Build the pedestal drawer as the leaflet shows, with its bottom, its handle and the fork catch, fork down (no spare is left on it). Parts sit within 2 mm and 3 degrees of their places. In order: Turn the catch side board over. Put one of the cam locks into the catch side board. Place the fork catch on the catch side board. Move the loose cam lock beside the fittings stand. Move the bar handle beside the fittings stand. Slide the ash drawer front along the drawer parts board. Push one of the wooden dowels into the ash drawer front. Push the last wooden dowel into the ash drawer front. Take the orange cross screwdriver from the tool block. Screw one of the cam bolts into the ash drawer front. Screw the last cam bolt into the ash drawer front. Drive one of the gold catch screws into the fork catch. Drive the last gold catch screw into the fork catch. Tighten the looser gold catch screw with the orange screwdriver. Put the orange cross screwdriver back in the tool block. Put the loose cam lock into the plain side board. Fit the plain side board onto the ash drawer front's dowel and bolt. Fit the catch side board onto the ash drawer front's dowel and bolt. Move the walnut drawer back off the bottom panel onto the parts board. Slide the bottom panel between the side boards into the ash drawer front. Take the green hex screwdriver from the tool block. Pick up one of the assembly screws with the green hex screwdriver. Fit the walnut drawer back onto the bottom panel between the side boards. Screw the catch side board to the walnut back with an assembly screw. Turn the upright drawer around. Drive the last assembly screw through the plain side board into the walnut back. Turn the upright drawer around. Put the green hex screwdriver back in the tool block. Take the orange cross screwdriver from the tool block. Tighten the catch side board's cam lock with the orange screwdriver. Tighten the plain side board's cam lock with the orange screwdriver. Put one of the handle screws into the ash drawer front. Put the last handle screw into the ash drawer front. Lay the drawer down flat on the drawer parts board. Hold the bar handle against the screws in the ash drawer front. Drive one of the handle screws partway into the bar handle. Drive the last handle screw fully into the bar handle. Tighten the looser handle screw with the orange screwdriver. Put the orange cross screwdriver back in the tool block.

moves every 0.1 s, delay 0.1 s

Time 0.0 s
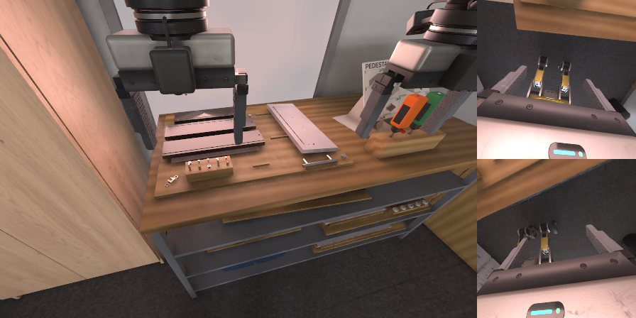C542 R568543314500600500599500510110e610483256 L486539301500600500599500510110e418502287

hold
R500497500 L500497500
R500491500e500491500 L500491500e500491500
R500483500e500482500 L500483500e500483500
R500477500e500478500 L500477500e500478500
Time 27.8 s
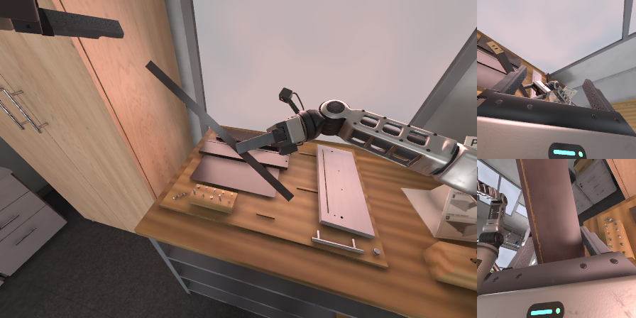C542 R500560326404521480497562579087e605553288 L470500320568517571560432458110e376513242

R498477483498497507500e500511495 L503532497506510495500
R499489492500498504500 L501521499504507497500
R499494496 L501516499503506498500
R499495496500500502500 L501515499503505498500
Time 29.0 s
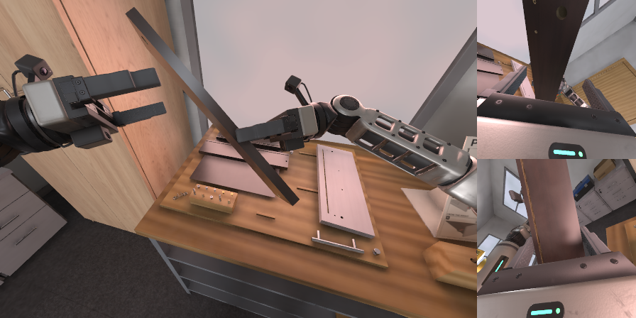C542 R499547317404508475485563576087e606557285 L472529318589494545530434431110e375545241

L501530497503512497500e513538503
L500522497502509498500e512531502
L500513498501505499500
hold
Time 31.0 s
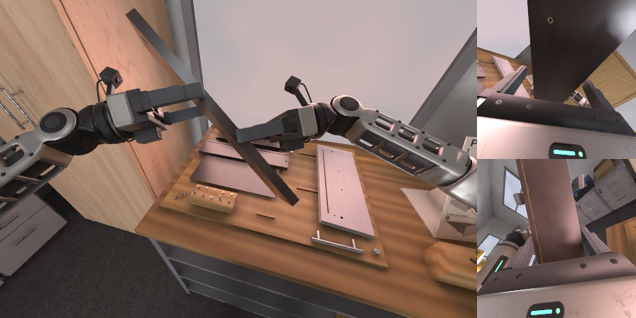C542 R499548317404508475485564576087e606557285 L487534326595488528514437424110e389563260

L500500500500500500468
hold
R500499500500500501500
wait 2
R500499499500500500523
hold
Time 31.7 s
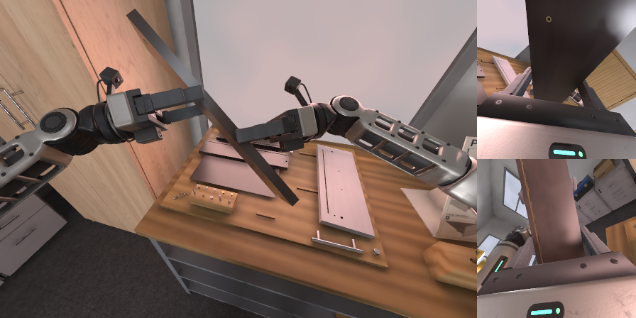C542 R499548317404508475486564576089e606557285 L487534326595488528514436424087e389564260

hold
hold
R503499502
R509495506e499506498
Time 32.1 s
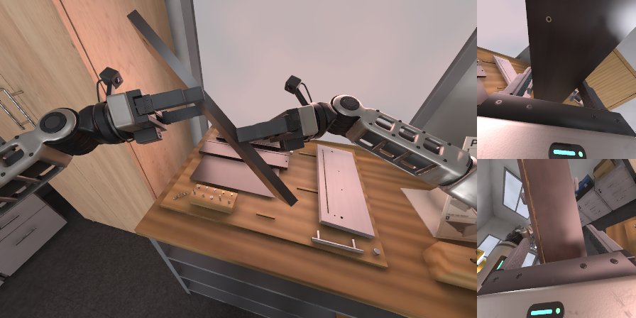C542 R499547317404508475486564576110e606557285 L487534326595489528515437424087e389563260

R517490512
R525486517
R526485518e501498500
R520488513e499502500
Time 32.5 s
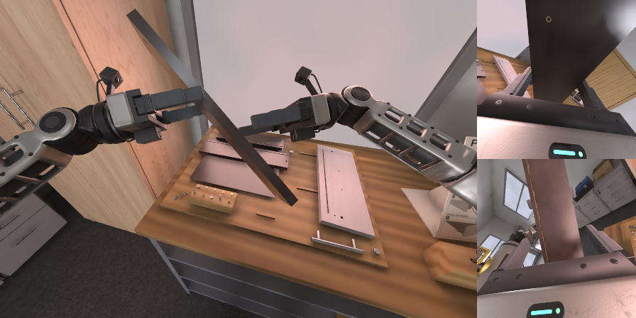C542 R506543322404508475486564576110e607557284 L487534326595489528515437424087e389563260

R511493508
R505497503
R501499500
hold
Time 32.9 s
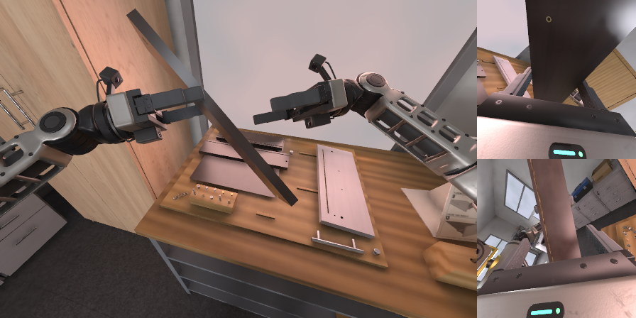C542 R512540326404508475486564576110e607557284 L487534326595489528515437424087e389563260

hold
B500500497
B500500487
R500500500 B500500473
R501500500 B500500460
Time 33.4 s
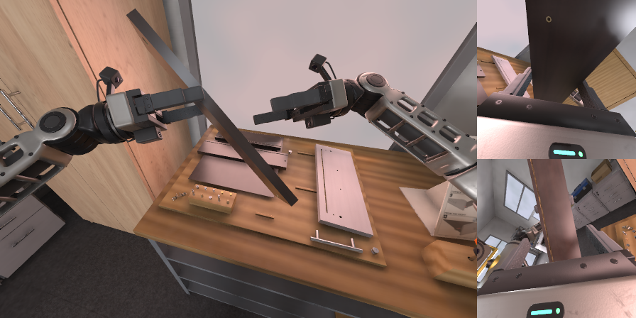C542 R512540326404508475486564576110e608557283 L487534326595489528515437424087e390563261

B500500449
R501500500 L501499500 B500500439
R501500500 B500500432
B500500428
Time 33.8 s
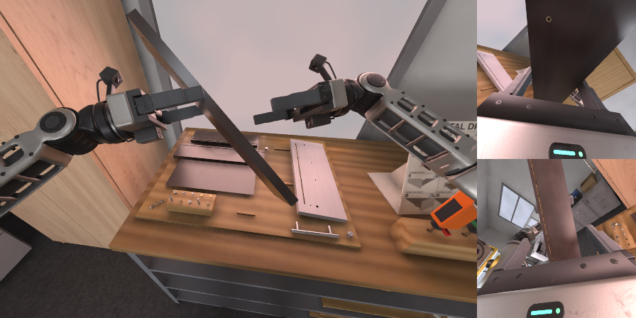C542 R512540326404508475486564576110e607557284 L487534326595489528515437424087e389563260

L501499499 B500500427
B500500429
B500500433
B500500440
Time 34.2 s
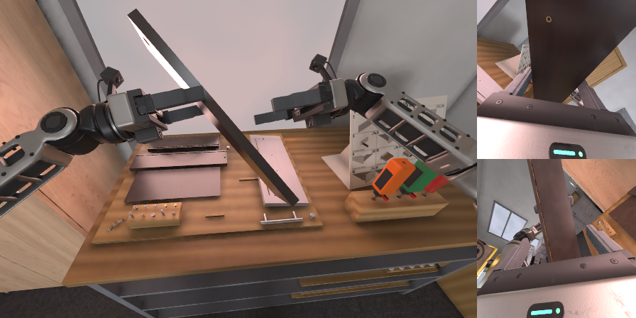C542 R513540326404508475486564576110e607557284 L487534326595489528515437424087e389563260

B500500450
L499499500 B500500461
B500500473
B500500487
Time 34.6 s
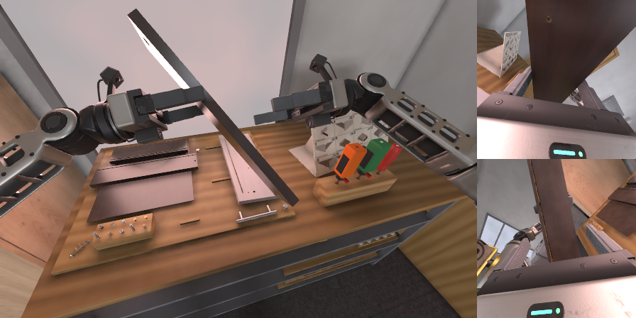C542 R512540326404508475486564576110e607557284 L487534326595489528515437424087e389563261

R498500500 L498499500
hold
hold
hold
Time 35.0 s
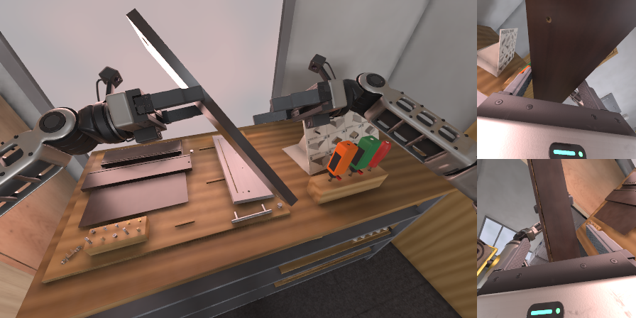C542 R512540326404508475485564576110e606557285 L487534326595489528515437424087e389563260

L497493501500501502500
L493484502501502505500
L488472503502503509500
L484463505502504512500
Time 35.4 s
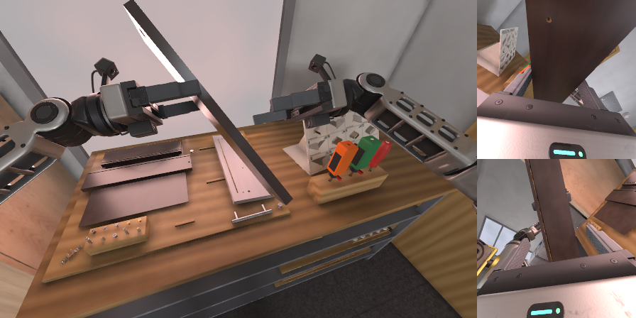C542 R512540326404508475485564576110e606557285 L485531327596493526516438423087e388560261

L480460507502504514500
L476463508502505514500
L469474511503505514500e503468513
L462487514503505515500
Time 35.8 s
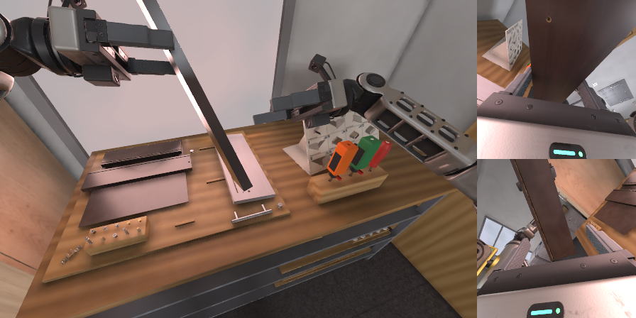C542 R512540326404508475486564576110e606557285 L476515329597514518523444420087e387544268

L457497515502506515500
L456502516501506515500
L458506516501505515500
L462511514501505516500
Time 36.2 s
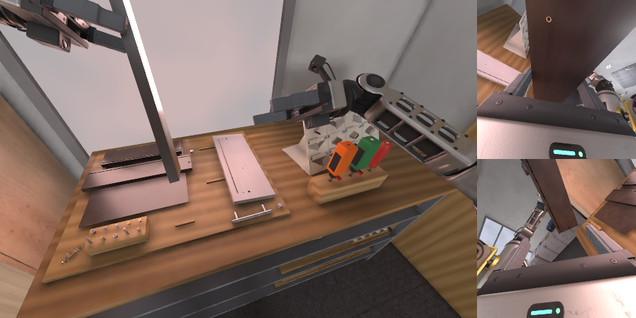C542 R512540326404508475486564576110e606557284 L458513336592537510528453416087e390533273

L470521510501506516500
L479531506501506516500
L487540504501505516500e502499503
L492545502500505516500e500501501
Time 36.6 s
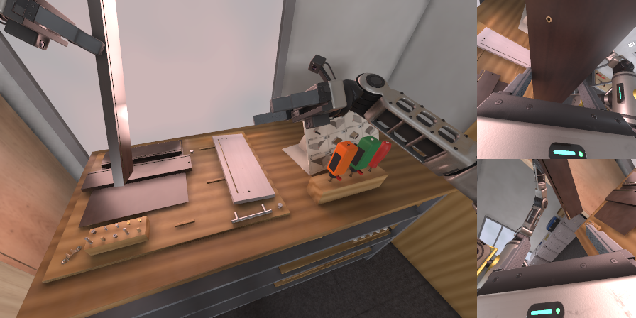C542 R512540326404508475486564576110e606557284 L444521340581559503531462413087e394527277

L493546500500506516500
L492545500500506517500
L492545501499505517500
L492544501499505516500
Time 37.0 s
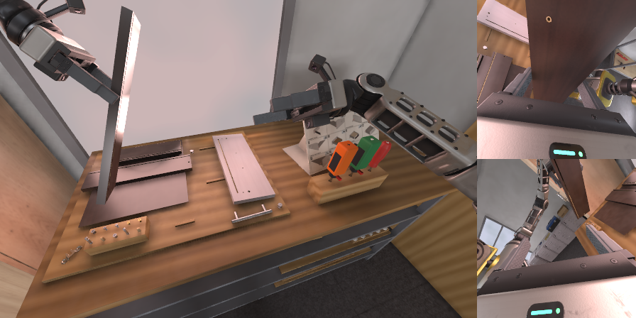C542 R512540326404508475486564576110e606557285 L440544341561579497532472409087e394530278

L492542500499505517500
L492542500499504517500
L492541501499504517500
L491542501499504517500e505505505
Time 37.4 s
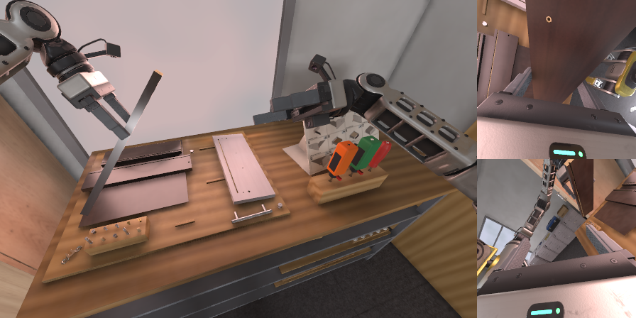C542 R512540326404508475486564576110e606557285 L437561341541591492531478408087e396533279

L492541501499504518500e506504505
L492539501499503518500e508505507
L492539501499503518500
L491540501499503518500
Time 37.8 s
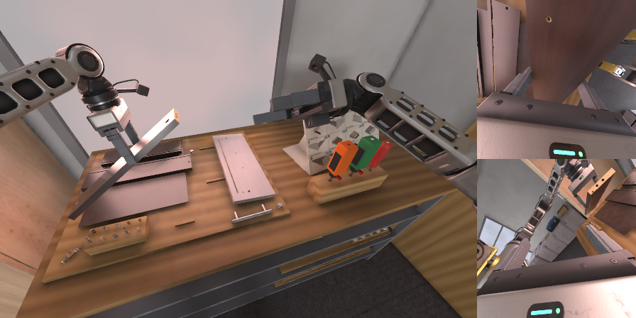C542 R512540326404508475486564576110e606557285 L433582342511599489531486406087e399536282

L491539501499503518500
L491538501499502518500
L491537501499501518500
L492537501499501518500
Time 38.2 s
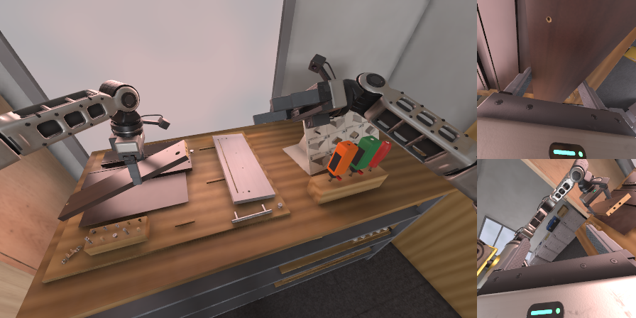C542 R512540326404508475486564576110e606557285 L429600342484598488530493405087e405542286

L493538501499501517500
L493538501499501515500e522513510
L495536501499501510500
L498533500500501505500
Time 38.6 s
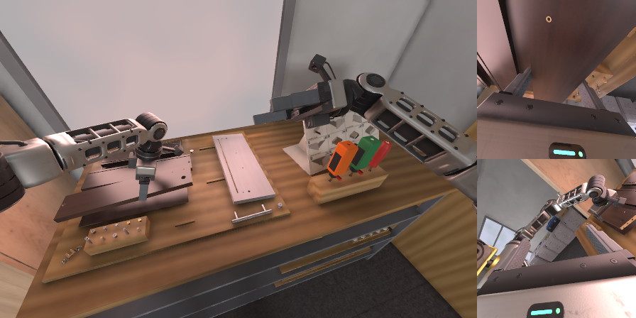C542 R512540326404508475486564576110e606557285 L426615343463592487530498404087e412547289

L500524500
L500515500
L500507500500500501500
L500503500
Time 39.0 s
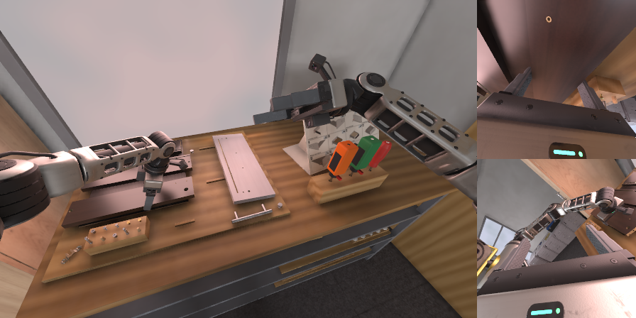C542 R512540326404508475486564576110e606557285 L425627343459590487529499404087e417553290

L501501500
L500502499500500500518
hold
L500501500
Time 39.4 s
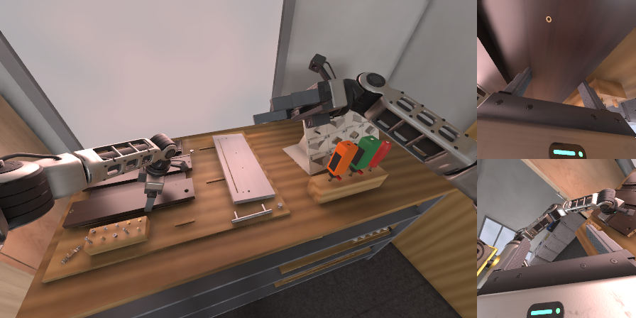C542 R512540326404508475486564576110e606557285 L425628343458590487529500404105e418553290

hold
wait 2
L500495500
L500487500
L500475500
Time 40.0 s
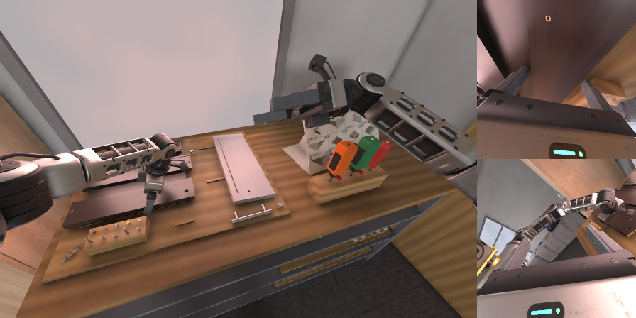C542 R512540326404508475486564576110e606557285 L425626343458590487529500404105e417553290

L500467500
L500463500
L500464500
L500473500
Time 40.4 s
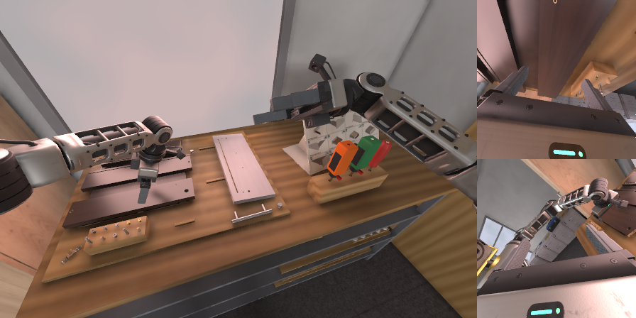C542 R512540326404508475485564576110e606557285 L425612343458590487529500404105e413547290

L500483499
L500493499
L499498500
hold
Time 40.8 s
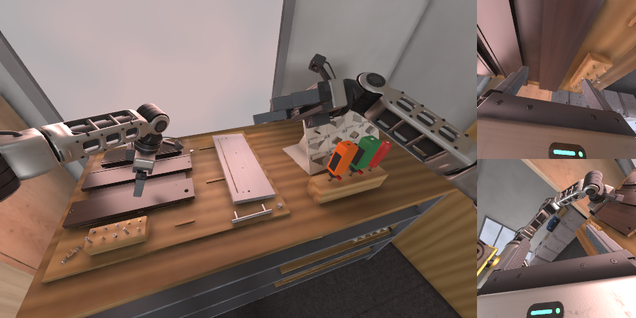C542 R512540326404508475485564576110e606557285 L425605343458590487529500404105e411543289

hold
B500500499
B500500491
B500500477
R501500500 L502500501 B500500461
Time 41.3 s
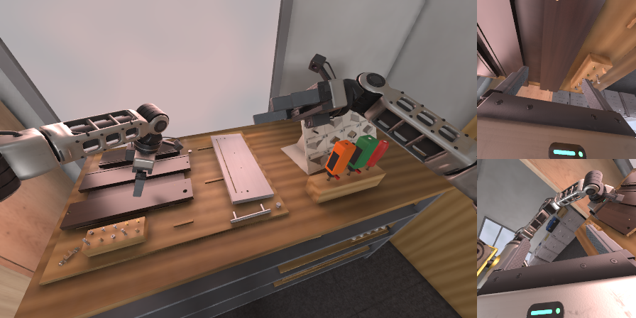C542 R512540326404508475486564576110e607557285 L425605343458590487529500404105e412543289

B500500448
R502500500 B500500438
L501499500 B500500433
B500500432
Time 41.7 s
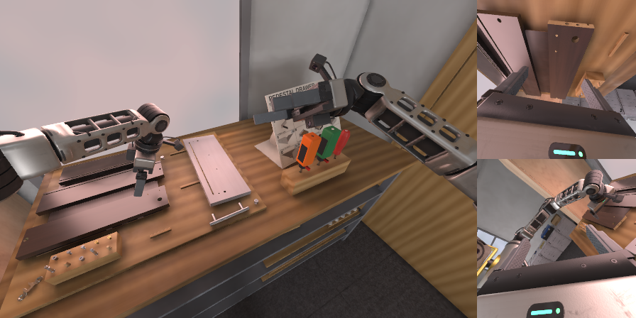C542 R512540326404508475486564576110e605557287 L425605343458590487529500404105e410543287

B500500436
B500500445
B500500457
L499501500 B500500472
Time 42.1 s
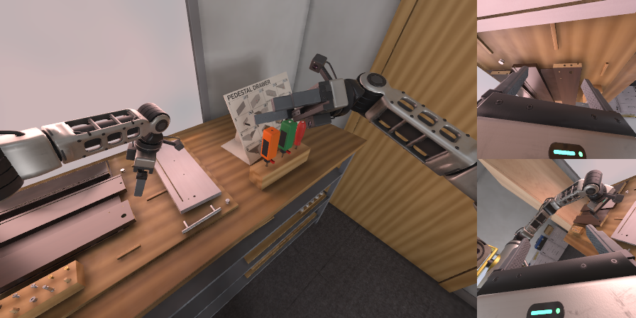C542 R512540326403508475486564576110e605557286 L426605343458590487529500404105e411543288

R498500500 B500500488
L498501499
L498500499
hold
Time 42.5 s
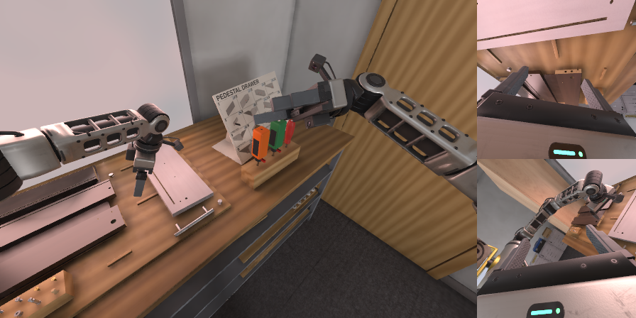C542 R512540326404508475486564576110e607557285 L425605343458590487529500404105e412543289

hold
L507502500500501498460
L516504500500503497460
L529507500501505494460
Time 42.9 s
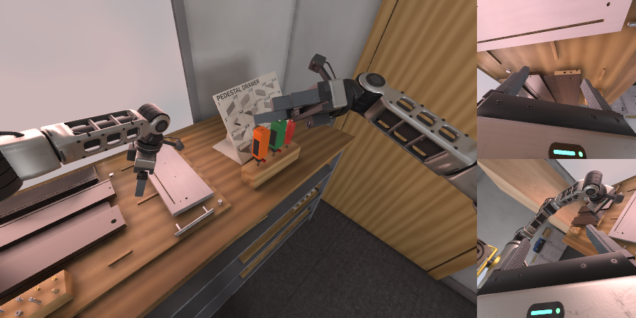C542 R512540326404508475486564576110e606557285 L427606343459591488528499404087e412543289

L540510501501507491462
L546512501501508490500
L549512501501509489500
L549512500501509489500
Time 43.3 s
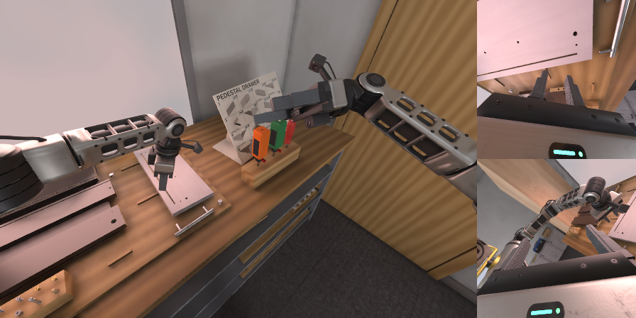C542 R512540326404508475486564576110e606557285 L445610343470595493517498401033e416546291

L549511500501509489500e517507505
L550511500501509489500e518507504
L549511501502509489500e519508504
L547511501502508489500
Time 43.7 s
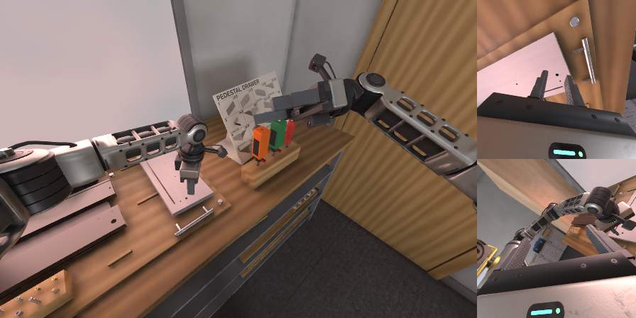C542 R512540326404508475486564576110e606557285 L467615343486599497503498400033e424550293

L543510500501507490500
L533507500501506493500
L521505500501504496500
L509503500
